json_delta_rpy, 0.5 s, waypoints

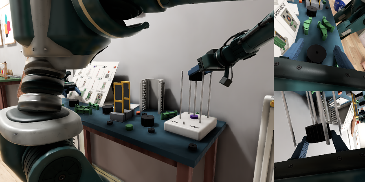R 465 -182 234, 35 84 -42, -92 38 0, 57. L 249 524 72, 2 -92 -40, -100 -3 1, 79. Base. Camera -184 -521 285, 67 72 -18, 73 -68 0

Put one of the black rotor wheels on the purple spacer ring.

{"right": {"position": {"x": 0.0, "y": 0.1, "z": -49.5}, "grip": 0.48}, "left": {"position": {"x": 0.5, "y": -0.3, "z": -38.4}, "rotation": {"roll": 0.3, "pitch": 0.4, "yaw": 0.5}}, "base": {"forward": -0.1, "left": 0.2, "turn_left": 0.0}}
